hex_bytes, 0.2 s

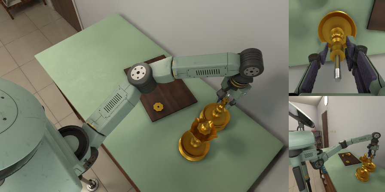R 328 729 417, 0 100 0, -52 0 86, 35. Base. Camera 901, -1 85 52, 100 1 0

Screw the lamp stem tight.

7F980B8007FF8022EAB5B800800800
